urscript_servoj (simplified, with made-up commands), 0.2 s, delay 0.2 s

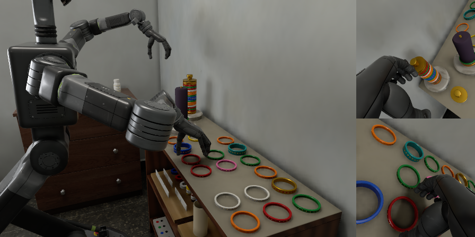R joints 74 50 -90 122 -146 84 -88, 453 -191 40, 0 0 -100, 97 -26 0, 81, tips 15 -1 125, 21 95 126, 4 94 125, -13 95 121, -27 90 109. L joints 145 65 -124 96 113 -65 -4, 485 331 332, 0 0 -100, -86 51 0, 67, tips 15 -6 124, 21 -88 125, 4 -88 125, -13 -88 121, -27 -90 108. Torso joints 269. Base. Camera 119 -982 475, 32 89 -34, 94 -34 -1
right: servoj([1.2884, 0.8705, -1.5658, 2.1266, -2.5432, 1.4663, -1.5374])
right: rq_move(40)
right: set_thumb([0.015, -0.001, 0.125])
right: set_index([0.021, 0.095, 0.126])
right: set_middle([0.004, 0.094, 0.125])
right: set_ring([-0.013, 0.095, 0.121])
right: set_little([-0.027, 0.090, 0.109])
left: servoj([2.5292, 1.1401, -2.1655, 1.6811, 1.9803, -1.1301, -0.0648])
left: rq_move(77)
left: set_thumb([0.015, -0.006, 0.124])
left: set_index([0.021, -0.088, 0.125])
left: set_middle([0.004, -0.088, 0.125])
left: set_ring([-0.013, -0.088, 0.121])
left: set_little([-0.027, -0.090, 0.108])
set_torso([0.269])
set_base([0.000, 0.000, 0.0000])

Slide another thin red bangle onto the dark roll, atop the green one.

right: servoj([1.2365, 0.8576, -1.5953, 2.0918, -2.6094, 1.4255, -1.5136])
right: rq_move(96)
right: set_thumb([0.015, 0.011, 0.125])
right: set_index([0.021, 0.087, 0.125])
right: set_middle([0.004, 0.085, 0.125])
right: set_ring([-0.013, 0.084, 0.121])
right: set_little([-0.027, 0.087, 0.109])
left: rq_move(76)
left: set_index([0.022, -0.088, 0.125])
